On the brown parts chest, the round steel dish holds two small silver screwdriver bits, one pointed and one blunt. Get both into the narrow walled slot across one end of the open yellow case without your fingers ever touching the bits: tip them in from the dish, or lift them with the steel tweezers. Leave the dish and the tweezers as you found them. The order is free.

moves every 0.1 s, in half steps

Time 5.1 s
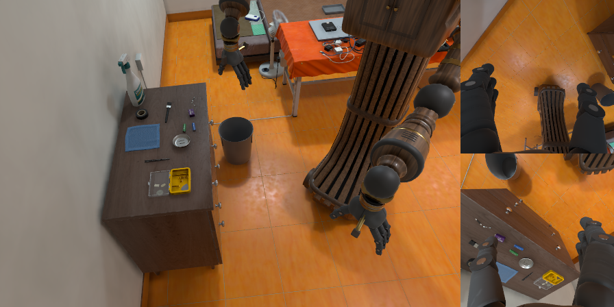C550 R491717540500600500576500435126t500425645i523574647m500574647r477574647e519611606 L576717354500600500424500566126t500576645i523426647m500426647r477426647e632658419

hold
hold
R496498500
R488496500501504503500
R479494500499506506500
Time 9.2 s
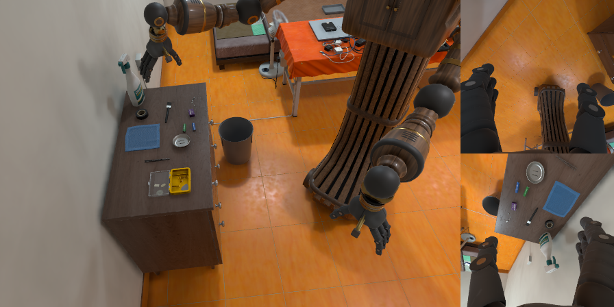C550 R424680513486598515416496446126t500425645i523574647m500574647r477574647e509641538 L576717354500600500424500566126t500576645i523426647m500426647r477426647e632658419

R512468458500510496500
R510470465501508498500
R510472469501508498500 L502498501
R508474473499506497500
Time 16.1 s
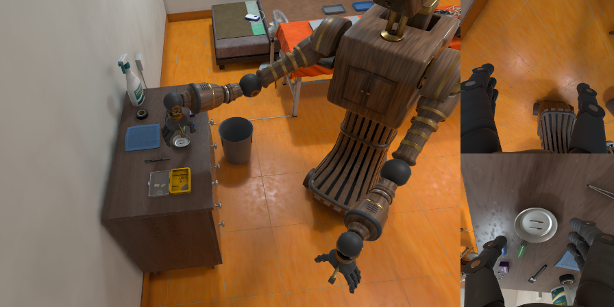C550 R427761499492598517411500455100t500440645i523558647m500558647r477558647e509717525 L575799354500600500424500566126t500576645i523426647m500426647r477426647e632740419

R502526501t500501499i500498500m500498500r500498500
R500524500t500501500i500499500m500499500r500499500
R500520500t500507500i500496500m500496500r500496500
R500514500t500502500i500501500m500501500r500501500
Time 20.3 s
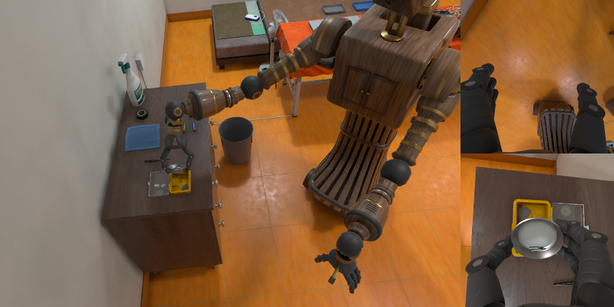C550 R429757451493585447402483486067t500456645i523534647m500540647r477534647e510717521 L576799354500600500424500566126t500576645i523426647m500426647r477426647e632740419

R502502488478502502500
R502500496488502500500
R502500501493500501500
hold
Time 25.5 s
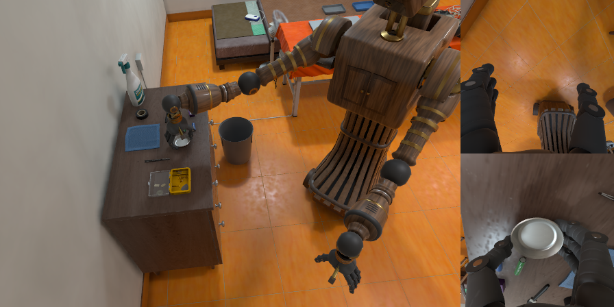C550 R428769499499600507411503454067t500456645i523534646m500540647r477534647e508716527 L575799354500600500424500566126t500576645i523426647m500426647r477426647e632740419

hold
hold
hold
hold
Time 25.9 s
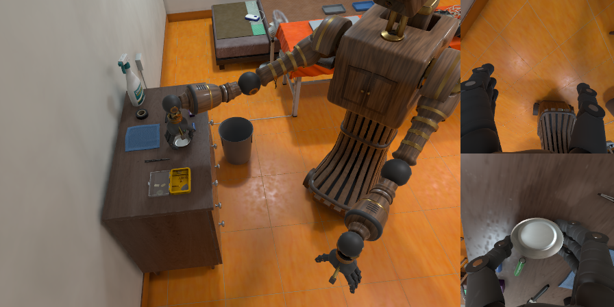C550 R428769499499600507411502454067t500456645i523534646m500540647r477534647e508716527 L576799354500600500424500565126t500576645i523426647m500426647r477426647e632740419

Rt500510500i500497500m500492499r500496499 L500498500
Rt500503500i500498500m500497500r500499500 L498500499
Rt500499500i500501500m500501500r500501500 L497500501
Rt500498500i500502500m500502500r500502500
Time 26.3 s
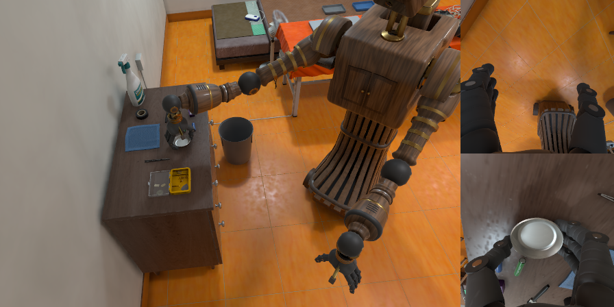C550 R428769499499600507411502454069t500454645i523534646m500541647r477535647e508716527 L576799355500600500425500566126t500576645i523426647m500426647r477426647e632740419

Rt500497500i500504500m500504500r500504500
Rt500496500i500505500m500505500r500505500
Rt500490500i500518501m500512500r500515500
R501504498t500492500i500521501m500513500 L503500499
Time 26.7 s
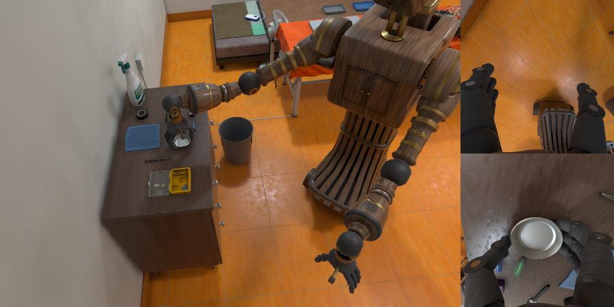C550 R428769499499600507411502454082t500448645i523540646m500548647r477544647e508716527 L575799355500600500425500566126t500576645i523426647m500426647r477426647e632740419

Rt500496500i500522500m500512499
Rt500501500i500518499m500502499
Rt500500501i500515499m500500499r500504500
R502496501t500497500i500514499m500502500r500506500
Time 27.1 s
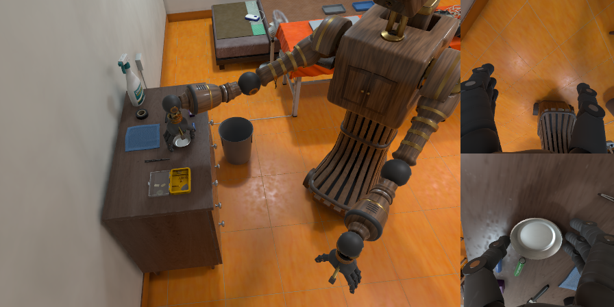C550 R428769499499600507411502454090t500446645i523561646m500553646r477552647e508716527 L576799354500600500424500566126t500576645i523426647m500426647r477426647e632740419

R502482501t500497500i500509500m500501501r500504500
R500462500t500490500i500505500m500509501r500510500
R502450501499500502500t500489500i500502501m500512500r500513500
R511452504497500505500t500490500i500500501
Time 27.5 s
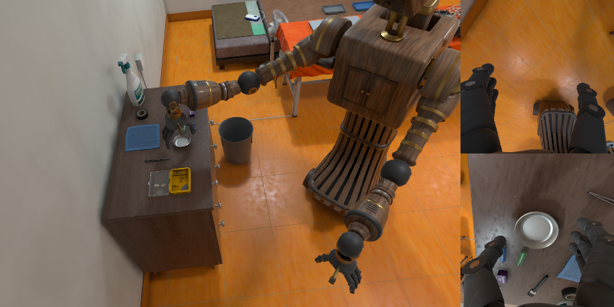C550 R428761499498600506411501454109t500437645i523569646m500564647r477564647e507715528 L576799354500600500424500566126t500576645i523426647m500426647r477426647e632741419

R518460508497502510500t500492500
R525464512494500515500 L499498502
R533466511494500519500m500501500
R536470509494500519500
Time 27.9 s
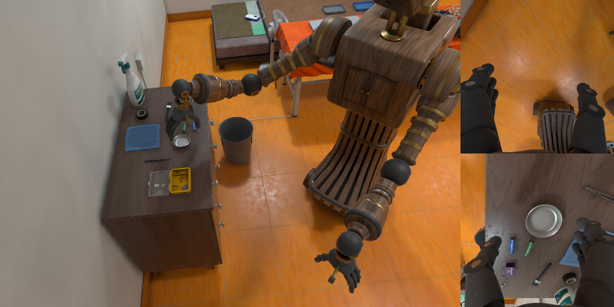C550 R433754502487599503411490455118t500431645i523568646m500567646r477567647e510727539 L575799355500600500425500566126t500576645i523426647m500426647r477426647e632740419

R536472506494500519500
R533476507493500517500
R523482508496500511500
R513488505498500508500
